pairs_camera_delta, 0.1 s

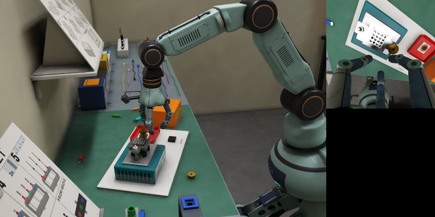R -31 61 1069, 3 91 42, 23 -42 88, 43, tips 0 -30 147, 26 15 146, -25 15 147. Base. Camera 1469, -4 -91 -42

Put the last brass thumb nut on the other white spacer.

position x=+33 y=+20 z=-10 rotation rx=-0.7 ry=-18.4 rz=-9.1 grip=+1 thumb thumb_x=+0 thumb_y=+0 thumb_z=+0 index index_x=+0 index_y=+0 index_z=+0 middle middle_x=+0 middle_y=+0 middle_z=+0 | base forward=+0 left=+0 turn_left=+0.0
